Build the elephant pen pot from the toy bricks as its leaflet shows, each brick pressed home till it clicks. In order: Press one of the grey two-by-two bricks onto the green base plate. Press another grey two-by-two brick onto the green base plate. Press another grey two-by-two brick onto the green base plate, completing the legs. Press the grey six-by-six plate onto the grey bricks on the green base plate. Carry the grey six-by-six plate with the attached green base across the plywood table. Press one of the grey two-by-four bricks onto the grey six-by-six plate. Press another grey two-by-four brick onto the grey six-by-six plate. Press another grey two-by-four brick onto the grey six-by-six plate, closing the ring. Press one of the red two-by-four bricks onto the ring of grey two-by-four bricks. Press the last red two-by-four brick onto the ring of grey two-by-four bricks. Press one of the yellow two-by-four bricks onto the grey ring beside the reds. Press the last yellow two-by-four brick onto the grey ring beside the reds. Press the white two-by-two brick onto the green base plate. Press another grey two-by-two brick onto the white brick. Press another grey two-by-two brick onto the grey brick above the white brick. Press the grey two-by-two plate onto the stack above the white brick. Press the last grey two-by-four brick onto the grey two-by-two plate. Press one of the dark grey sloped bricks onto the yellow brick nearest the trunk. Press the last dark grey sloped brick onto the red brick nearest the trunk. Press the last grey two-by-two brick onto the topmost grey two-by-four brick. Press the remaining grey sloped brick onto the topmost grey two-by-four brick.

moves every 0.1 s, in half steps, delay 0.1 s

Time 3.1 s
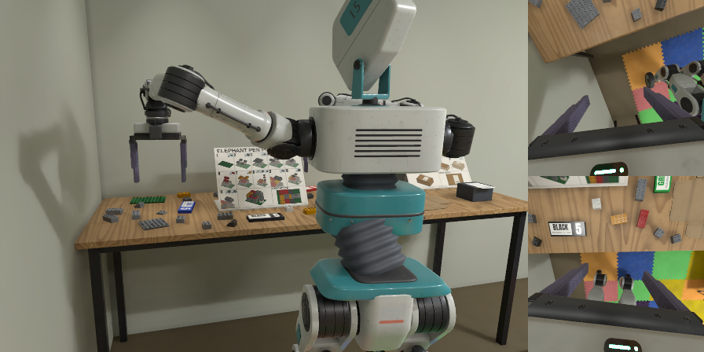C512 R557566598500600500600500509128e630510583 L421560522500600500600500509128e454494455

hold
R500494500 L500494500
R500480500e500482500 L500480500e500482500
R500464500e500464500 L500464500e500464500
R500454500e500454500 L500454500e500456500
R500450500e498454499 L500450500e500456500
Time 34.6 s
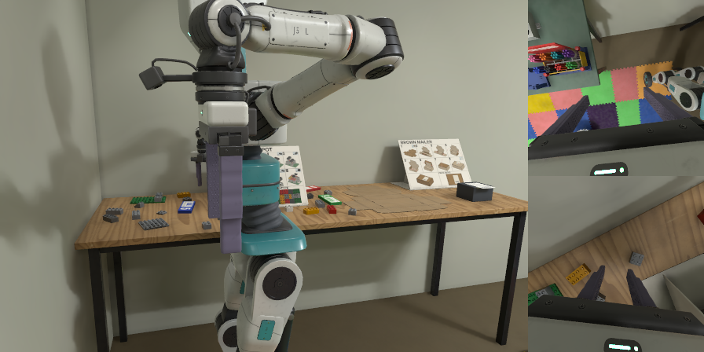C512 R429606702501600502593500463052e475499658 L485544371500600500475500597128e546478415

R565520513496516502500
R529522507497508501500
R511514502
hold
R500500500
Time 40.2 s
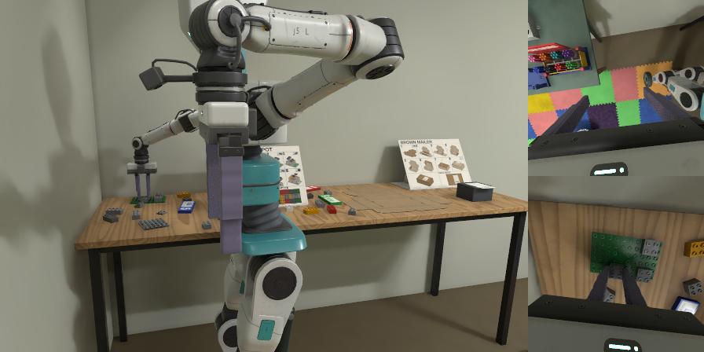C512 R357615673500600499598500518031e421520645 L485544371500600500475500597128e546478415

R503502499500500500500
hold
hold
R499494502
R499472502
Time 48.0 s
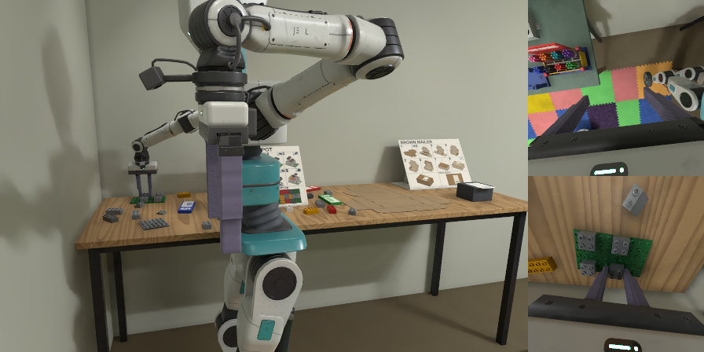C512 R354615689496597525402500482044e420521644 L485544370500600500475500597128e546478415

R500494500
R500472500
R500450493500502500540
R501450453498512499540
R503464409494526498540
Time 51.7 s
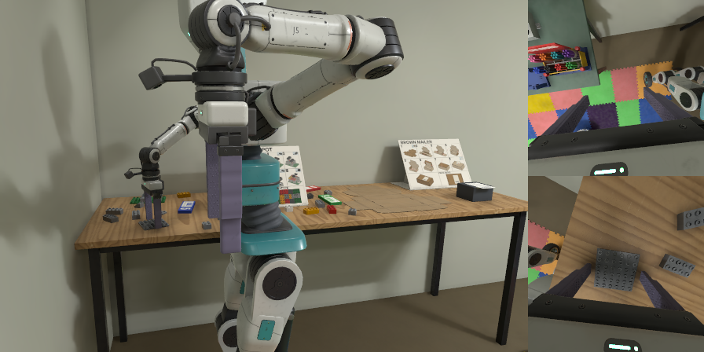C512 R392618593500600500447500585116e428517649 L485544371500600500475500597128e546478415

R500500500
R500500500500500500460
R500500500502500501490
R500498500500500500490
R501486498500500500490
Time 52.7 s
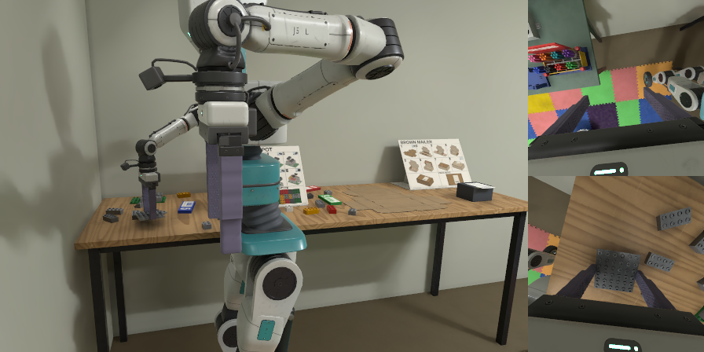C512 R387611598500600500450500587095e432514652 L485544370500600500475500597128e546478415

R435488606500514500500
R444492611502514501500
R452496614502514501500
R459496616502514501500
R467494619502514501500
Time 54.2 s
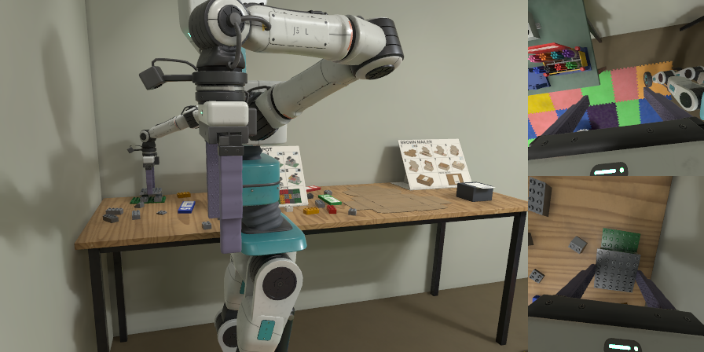C512 R363608682500600500481500598095e425517648 L485544371500600500475500597128e546478415

hold
hold
hold
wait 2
R501500498
hold
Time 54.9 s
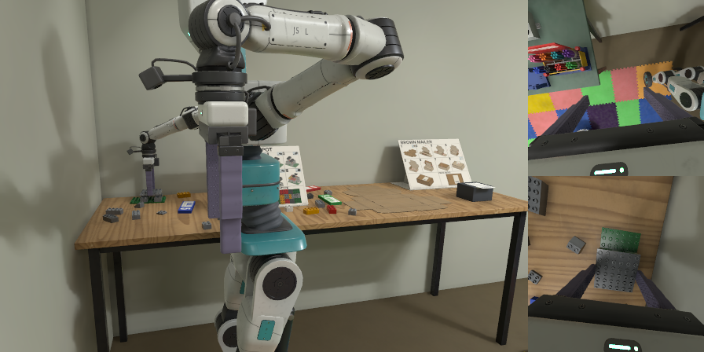C512 R363609683500600500481500598095e425517648 L485544371500600500475500597128e546478415

hold
hold
R502506501
R502510501500502500500
R500512500
R500510500
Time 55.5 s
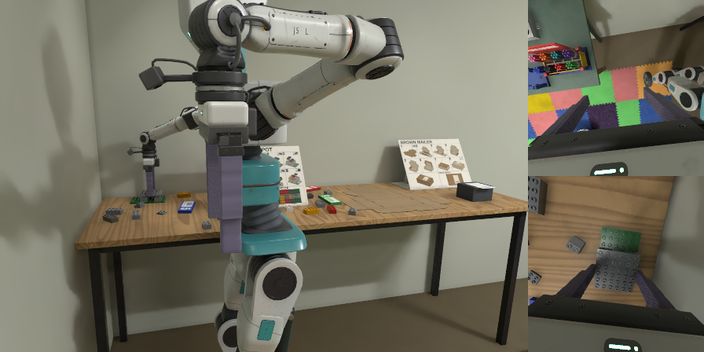C512 R363610682500600500482500598095e425518648 L485544371500600500475500597128e546478415

R500506500
R500506500
R500512500
R502518501
R502520501
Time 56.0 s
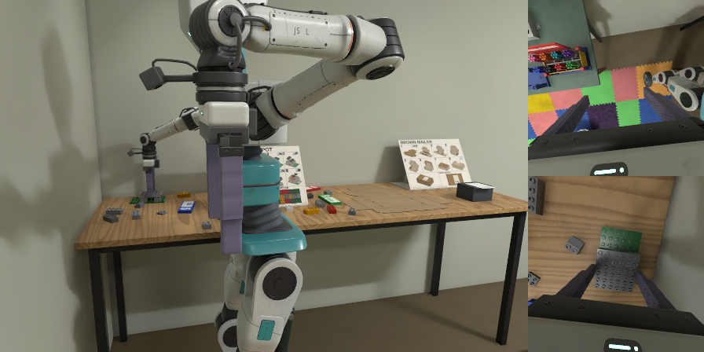C512 R363612682500600500482500598095e424519647 L485544370500600500475500597128e546478415

hold
hold
R500510500
R500504500500500500513
R502502501
hold
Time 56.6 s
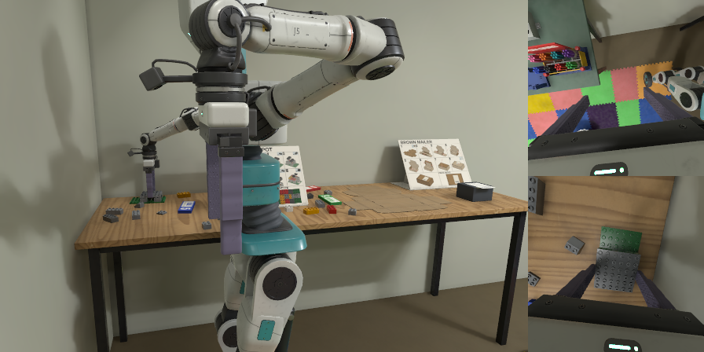C512 R363612682500600500482500598095e425518648 L485544370500600500475500597128e546478415

hold
R500496500
R498482499
R496470500500500500460
R485476502506500506460
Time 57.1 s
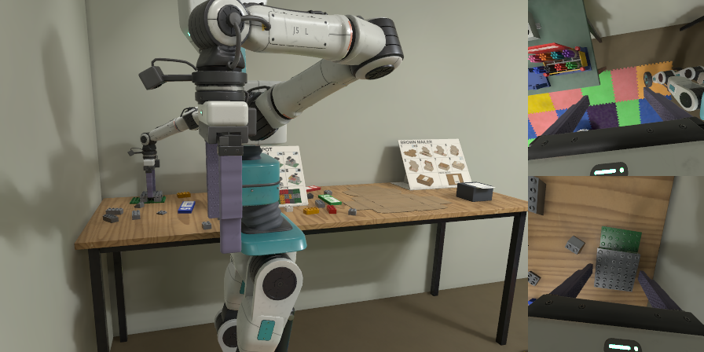C512 R363610682500600500482500598108e425518648 L485544371500600500475500597128e546478415

R471490505510500511460
R464498508511500512460
R465502506511500512460
R476502504507500507460
R493502503503500502460
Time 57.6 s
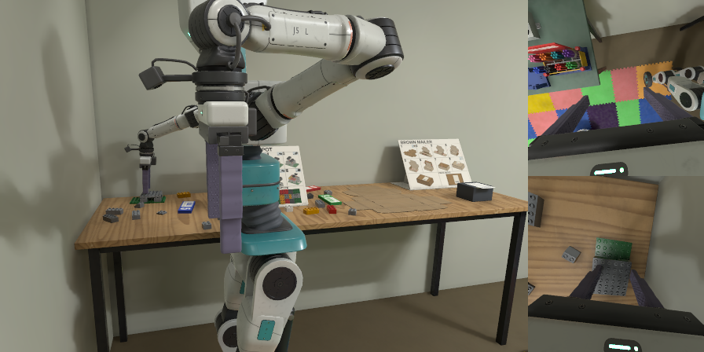C512 R356607684491599508483491598068e427516649 L485544371500600500475500597128e546478415

R500506500502500501460
R502512501500500500460
R500518500500500500472
R498522499
R499528502
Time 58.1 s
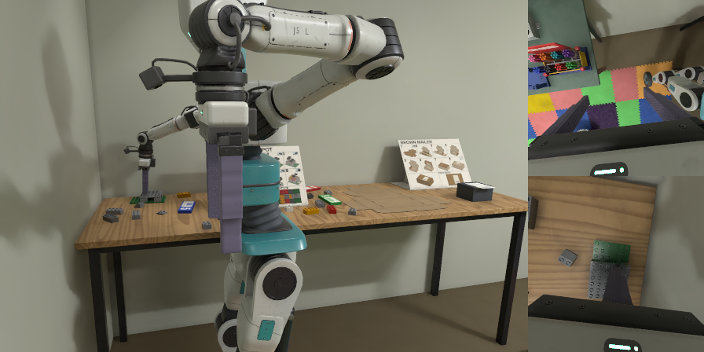C512 R355609684490599510483489598000e426517649 L485544370500600500475500597128e546478415

R499534502
R500518500
R500502500
R500492500
R504482500498500499515
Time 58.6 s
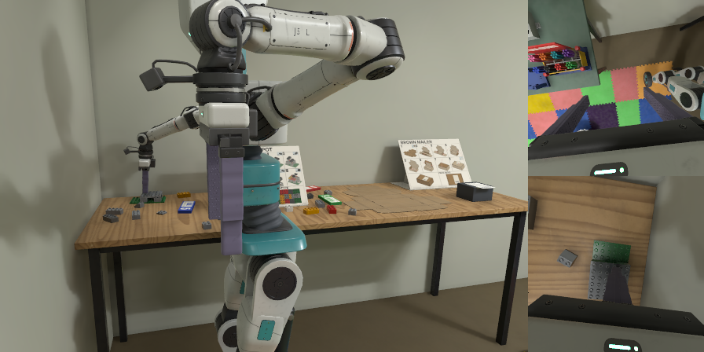C512 R355610684490599510483489598000e426517649 L485545370500600500475500597128e546478415

R528482504493500496500
R551494509489500491500
R564504512489500488500
R560506510489500488500
R538508507494500491500
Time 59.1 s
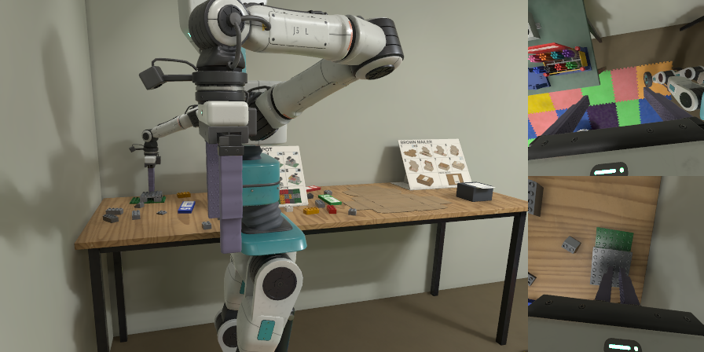C512 R365607686496600503482496598015e430515651 L485544371500600500475500597128e546478415

R513512501498500496500
R501518498
R500524500
R499528502
R499532502
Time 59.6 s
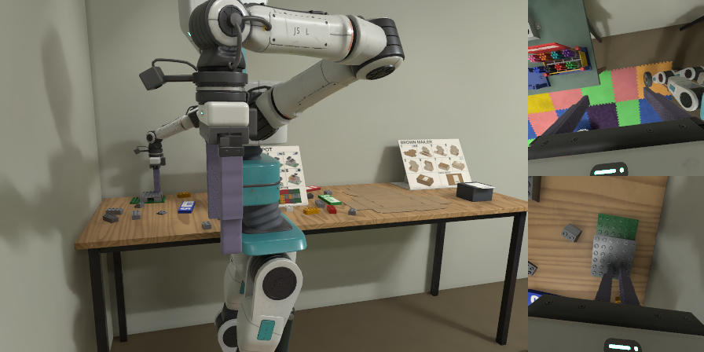C512 R369609687500600500482500598015e430516651 L485544370500600500475500597128e546478415

R499516502
R499502502
R499488502
R498478496
R491480477
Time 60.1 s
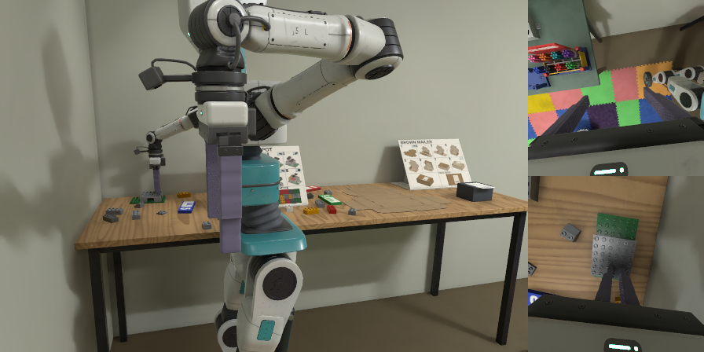C512 R369610687500600500482500598015e430516651 L484544371500600500475500597128e546478415

R482494460
R478504453
R479506454
R488508471
R495512490e490498496
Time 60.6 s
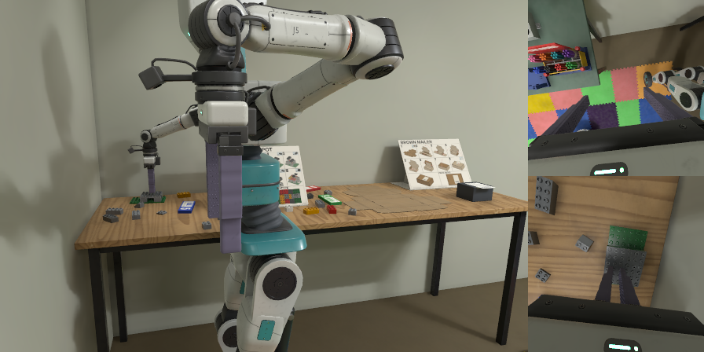C512 R365608677500600500482500598015e431515652 L485544371500600500475500597128e546478415

R500520500
R497522501
R502524501
R502530501
R502532501
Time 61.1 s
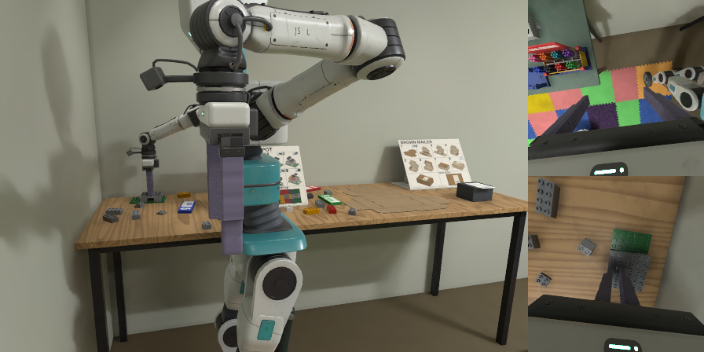C512 R364610676499600500482500598015e429515650 L485545370500600500475500597128e546477415

hold
hold
R502510501499500497540
R501490506501500498540
R496486526500500500540
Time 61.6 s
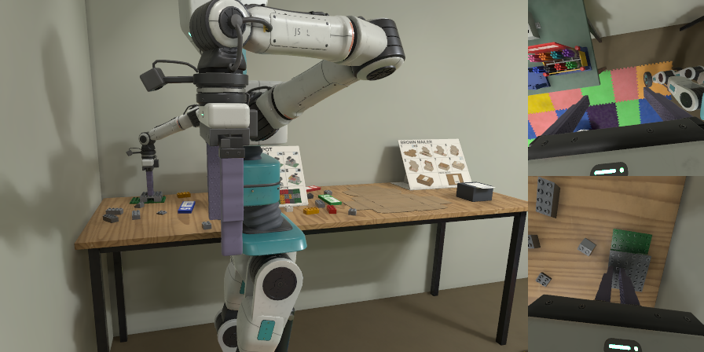C512 R364610676500600500482500598015e429515650 L485545370500600500475500597128e546478415

R493488545499500502540
R494498532500500500540
R497502512500500500540
R499500502500500500540
R502498501500500500540
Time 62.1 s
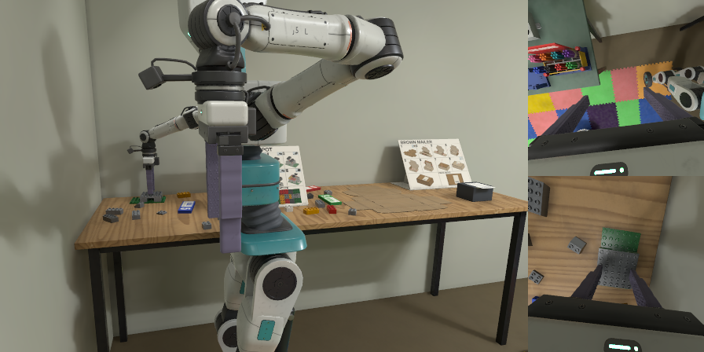C512 R363608682500600500482500598065e426517648 L485544371500600500475500597128e546478415

R500500500502500501524
R499504502
R499512502
R500522500
R501524498
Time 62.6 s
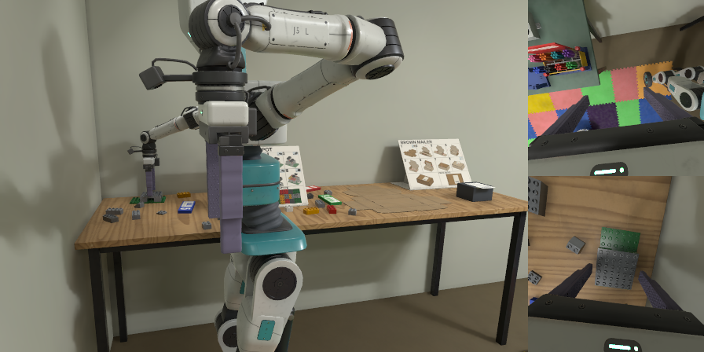C512 R363610683500600500482500598110e426517648 L485544371500600500475500597128e546478415

R500520500500500500460
R500512500500500500460
R500504500500500500460
R500500500
R500500500500500500460
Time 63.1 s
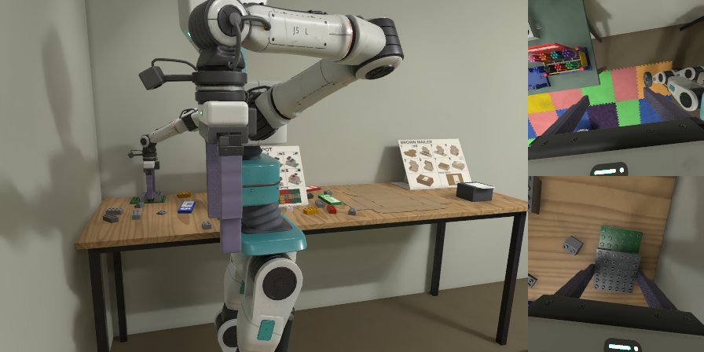C512 R363614683500600500482500598099e424519647 L485544371500600500475500597128e546478415

R500500500500500500490
R500498500500500500490
R500494500500500500490
R500488500
R500474500
R500460496
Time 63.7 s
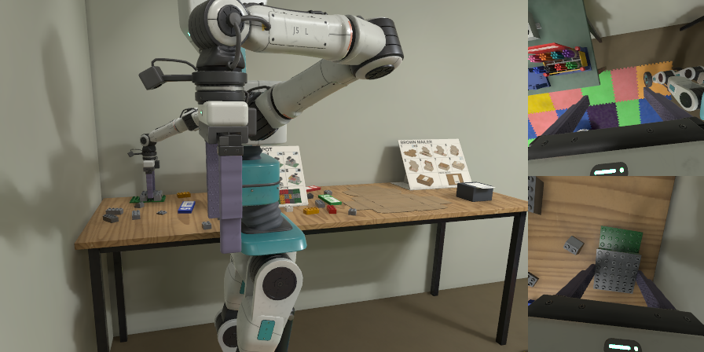C512 R363612683500600500482500598095e425519647 L485544371500600500475500597128e546478415

R510458469
R522460443498498499500
R533466426498496499500
R548482410498494499500
R560494398498490499500
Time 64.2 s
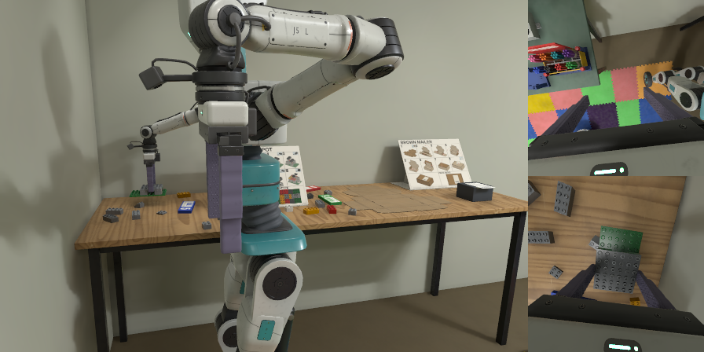C512 R369602670500600501480499598095e437511654 L485544371500600500475500597128e546478415

R567500394498488499500
R567502391498488499500e555488514
R567502391497488498500e543494511
R566502392497488498500e535494505
R566504392498488499500
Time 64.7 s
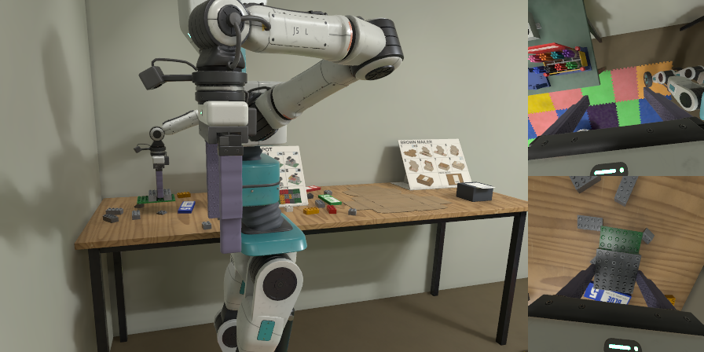C512 R386601641499600501470499595095e453507659 L485544370500600500475500597128e546478415

R567510394498488499500
R567510394498488499500
R566514395497488498500
R561526399497490498500
R552532414498492499500
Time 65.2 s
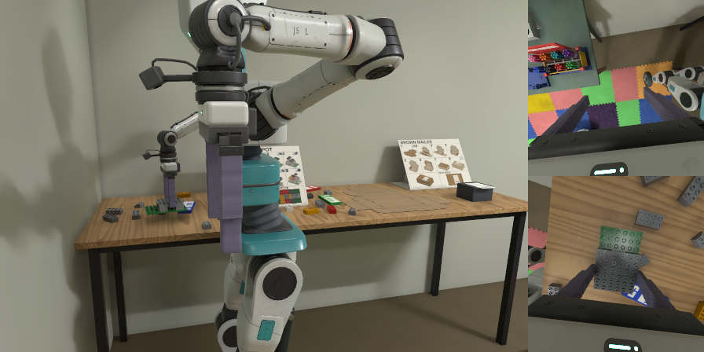C512 R405604612499600500459499591095e455506659 L485544371500600500475500597128e546478415

R530518453
R510504485498498499500
hold
R499500502
hold
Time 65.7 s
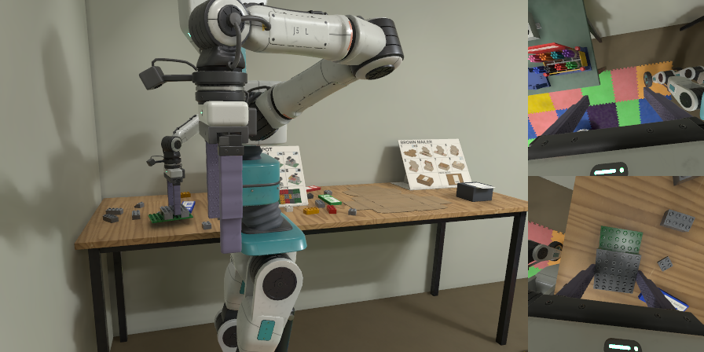C512 R410608603500600500456500590095e449508658 L485544371500600500475500597128e546478415

hold
R499500502
hold
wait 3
B498500500
B496500500
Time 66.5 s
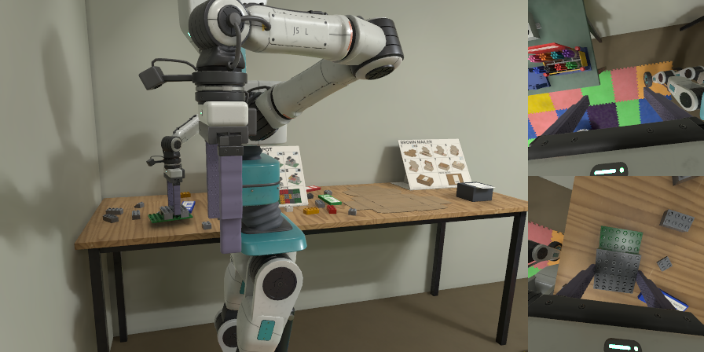C512 R410608603500600500457500590095e450508658 L485544371500600500475500597128e546478415

B495500500
B494500500
B492500500
B491500500
B491500500
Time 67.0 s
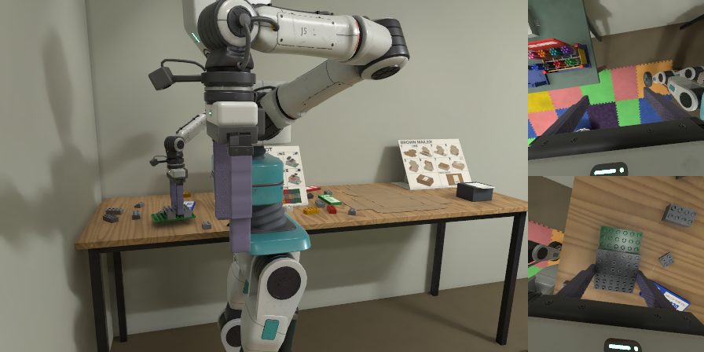C512 R413608604500600500457500590095e453508659 L488544371500600500475500597128e549478415

B490500500
B490500500
B490500500
B490500500
B491500500
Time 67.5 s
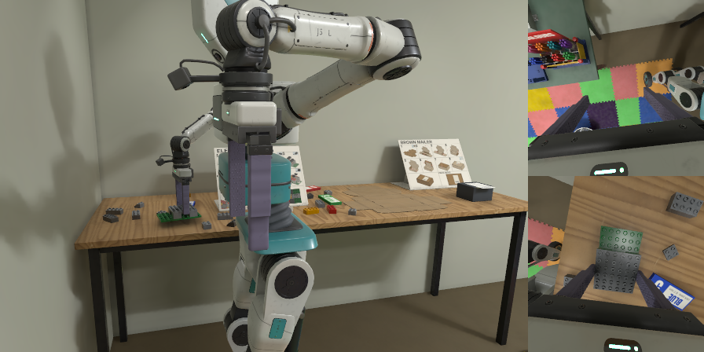C512 R419608606500600500456500590095e458508660 L493544373500600500475500597128e554478417

B492500500
B493500500
B494500500
B495500500
hold
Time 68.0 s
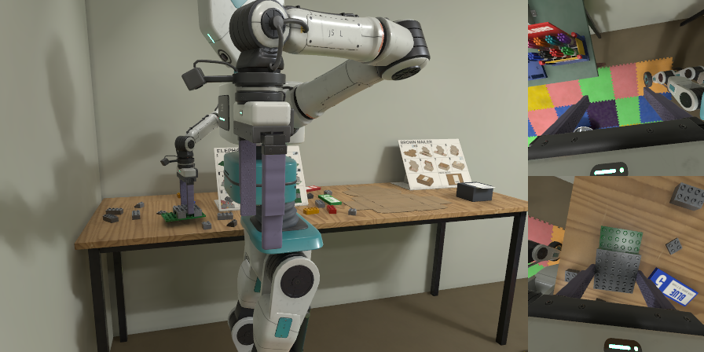C512 R423608607500600500457500590095e462508661 L497544374500600500475500597128e558478418

B499500500
hold
B499500500
hold
hold
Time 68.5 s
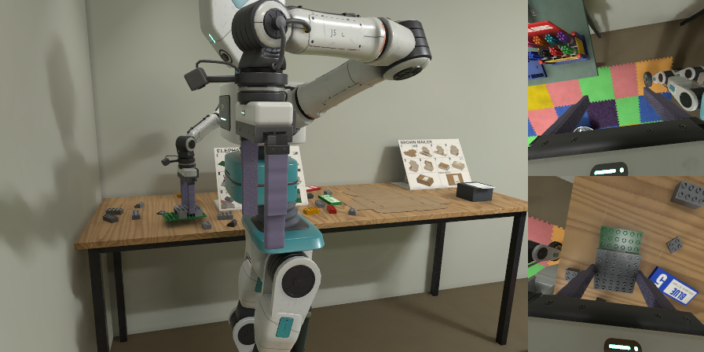C512 R423608607500600500457500590095e463508662 L498544374500600500475500597128e559478418

hold
R500506500
R500512500
R500520500
R500526500
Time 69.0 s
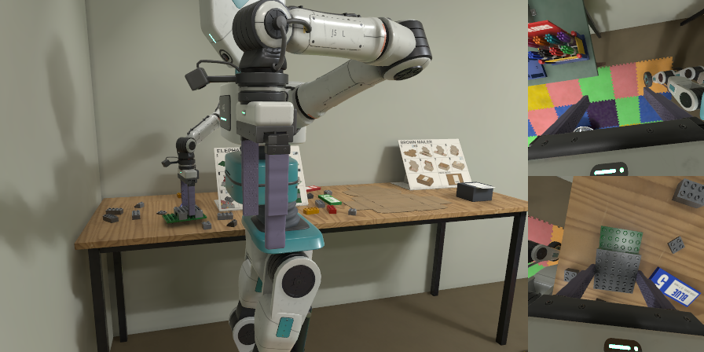C512 R423610607500600500457500590095e462508661 L498544374500600500475500597128e559478418

R500522500
R500512500
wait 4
R500504500500500500513
hold
hold
hold
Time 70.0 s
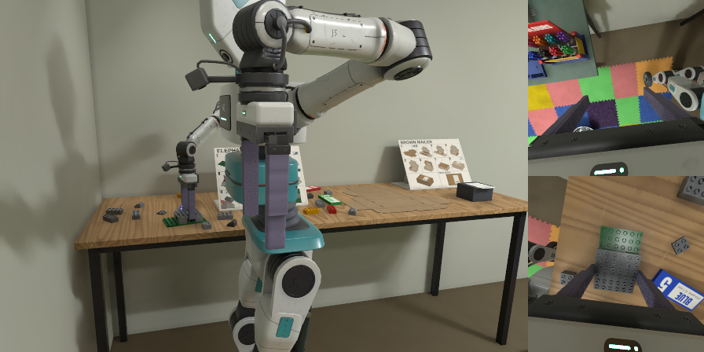C512 R423614607500600500457500590095e460509661 L498544374500600500475500597128e559478418

hold
R500500500
R500494500
R500472500
R494450501500496500460
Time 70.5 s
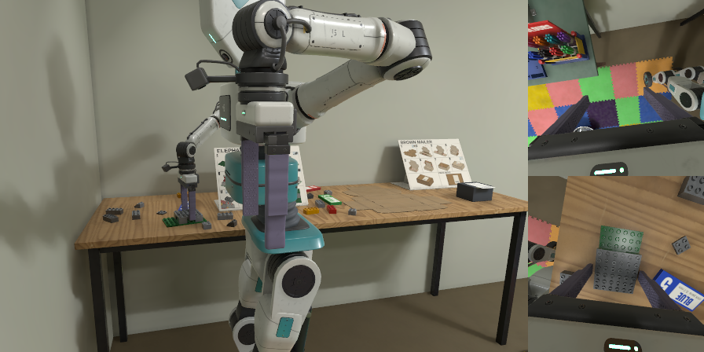C512 R423614607500600500457500590108e460509661 L498544374500600500475500597128e559478418

R465452506500474500460
R433466512500450500460
R418484514500440500500
R415498515500440500460
R415502515500438500477
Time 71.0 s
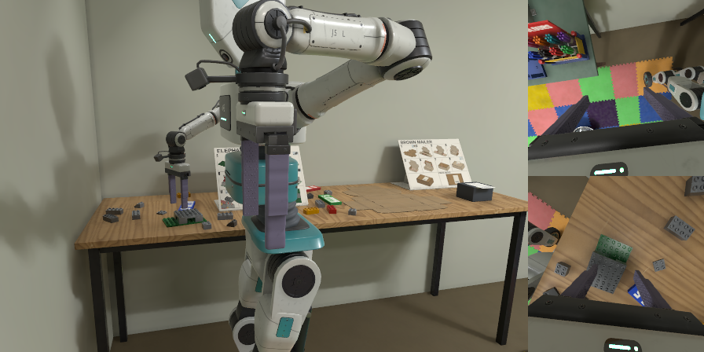C512 R411604609500600499431500572075e459509661 L498544374500600500475500597128e559478418

R415502515500438500500
R417504516502438501500
R417504516501438503500
R415504515501438503500
R415504515501438503500e449510472
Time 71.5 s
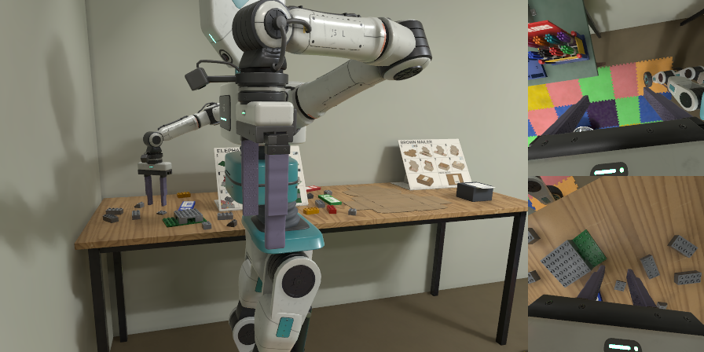C512 R388605613501600499402501522052e445514655 L498544374500600500475500597128e559478418

R418510514502438501500e445506467
R422516515502442501500e447510464
R446522511501458503500e467518474
R472524506499478502500e484514485
R491516504
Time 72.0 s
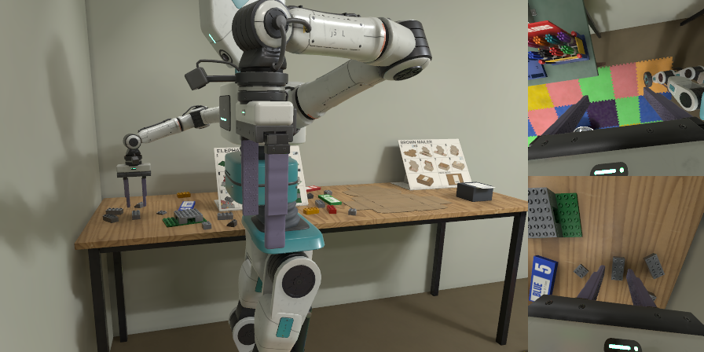C512 R367608616501600500404501470052e432517647 L498544374500600500475500597128e559478418

hold
hold
hold
hold
hold
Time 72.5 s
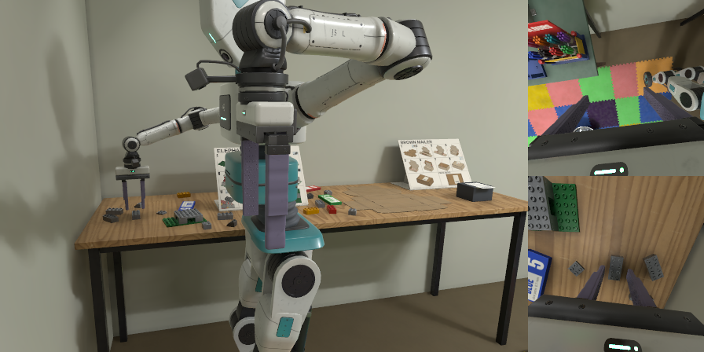C512 R366610617500600500405500467052e431518646 L498544374500600500475500597128e559477418

R502520501
R502536501
R500534500
R500522500500500500460
R500510500502500501460
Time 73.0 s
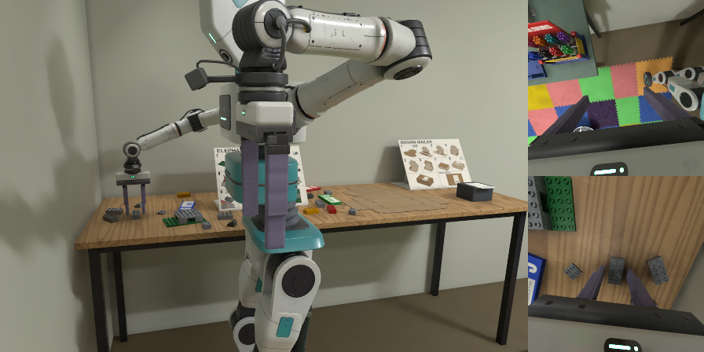C512 R366616617500600500405500467052e430520645 L498544374500600500475500597128e559477418

R500502500502500501460
hold
hold
R500500500500500500469
R500498500
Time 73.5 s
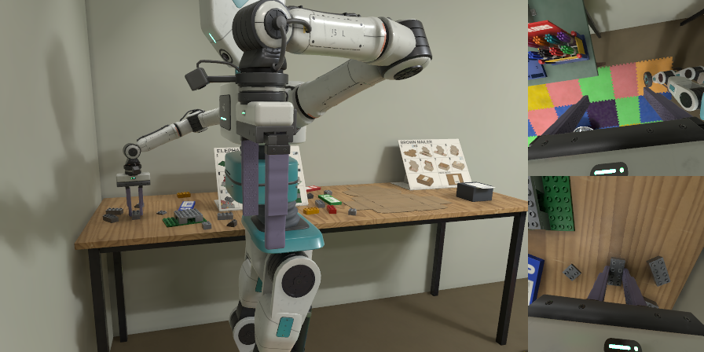C512 R366617617500600500405500467031e430521645 L498544374500600500475500597128e559477418

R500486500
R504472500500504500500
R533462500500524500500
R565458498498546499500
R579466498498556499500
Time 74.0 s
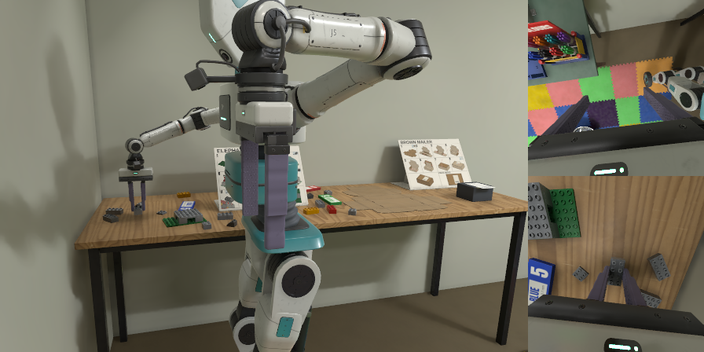C512 R371610617500600501402500480031e433518648 L498544374500600500475500597128e559477418

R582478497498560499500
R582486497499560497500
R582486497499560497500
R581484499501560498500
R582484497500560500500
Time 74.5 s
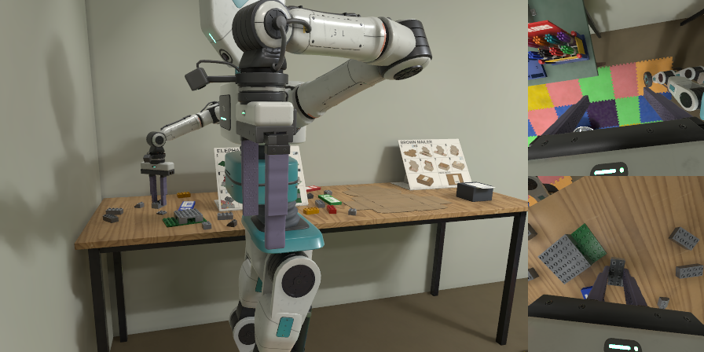C512 R391605616500600500405500530032e449512657 L498544374500600500475500597128e559477418

R582486497498560499500
R581488499498560499500e560480517
R581492499499560497500e561484512
R576496496499558497500
R560510498498544499500
